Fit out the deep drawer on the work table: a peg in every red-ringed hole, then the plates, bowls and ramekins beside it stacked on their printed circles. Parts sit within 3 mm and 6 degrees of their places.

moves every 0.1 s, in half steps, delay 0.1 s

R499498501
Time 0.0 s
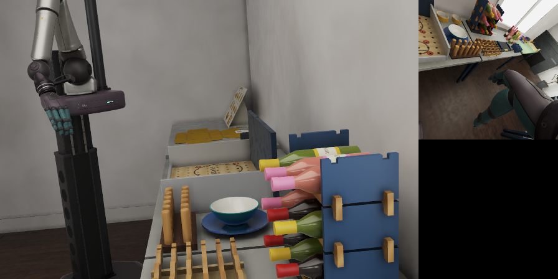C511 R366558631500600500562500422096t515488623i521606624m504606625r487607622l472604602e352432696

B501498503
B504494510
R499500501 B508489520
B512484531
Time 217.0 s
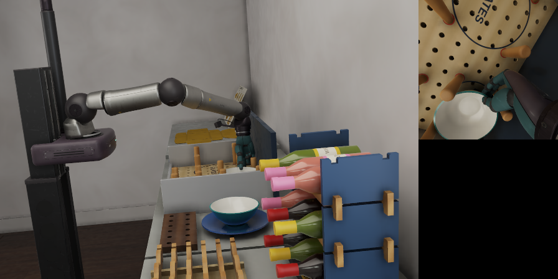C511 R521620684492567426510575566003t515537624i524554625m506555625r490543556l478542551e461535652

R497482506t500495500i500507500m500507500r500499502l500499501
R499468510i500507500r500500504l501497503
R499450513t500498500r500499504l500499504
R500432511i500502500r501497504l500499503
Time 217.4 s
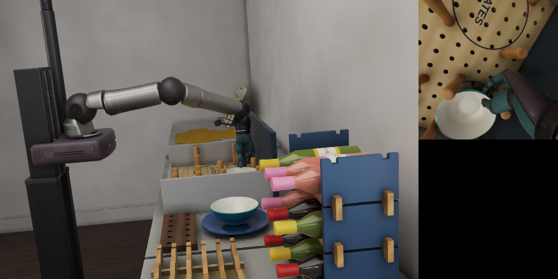C511 R521616686492566426510575566015t515532624i524562625m506562625r490542560l478540554e460532653

R499414507r500497504l500501504
R499404501r500498504l501499504e491456497
R499408499r500500502l501499504
R499424499r500500502
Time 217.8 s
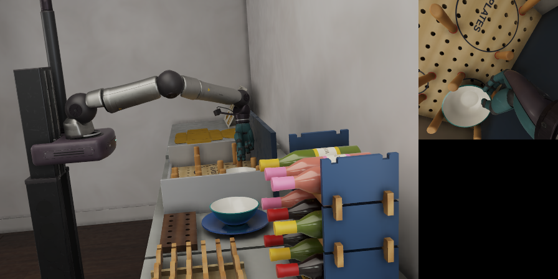C511 R522603687492566426510575566015t515532624i524562625m506562625r490539564l478540558e459525653

R499452499r500501501
R499474499r500501501
Rr500501501
hold
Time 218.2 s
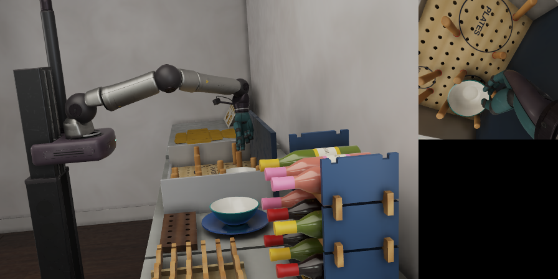C511 R522596687492566426509575566015t515532624i524562625m506562625r490540565l479539559e458522653

hold
hold
R482498519501492499500t500496500i500503500m500503500
R463498542503482500500
R441498571506470500500e494482500
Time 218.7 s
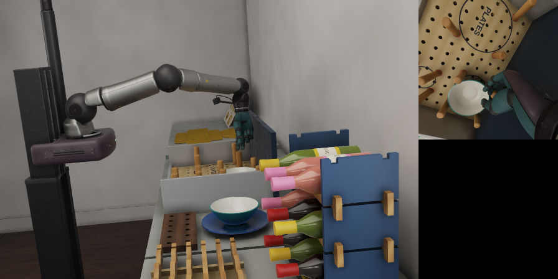C511 R521596688493567426508575566018t515530624i524564625m506564625r490540566l479539559e458521653

R428498591508462500500e496482504
R418498605510456501500e496484510
R416496610510454501500e496482521
R412498612509452503500e500488530
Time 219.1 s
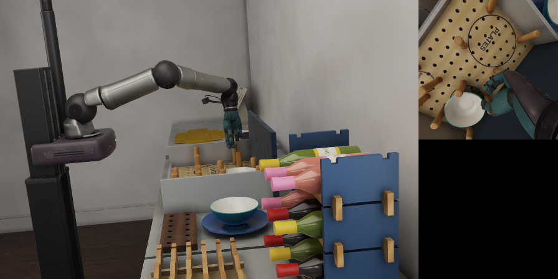C511 R510596703509570429494572569022t515528624i524565625m506565625r490540566l479539559e457518654

R410498613509452503500e501492537
R410498613507452504500e501496542
R412498612509454505500e502500548
R412498612509454505500e502504554
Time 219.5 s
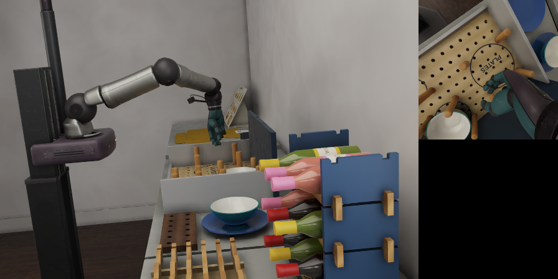C511 R497596722526573436474569568022t515528624i524565625m506565625r490540566l479539559e457516661

R413498610509452505500e502508559
R412498612509452505500e501510564
R414498612509452505500e499514571
R414498612507452507500e497516574
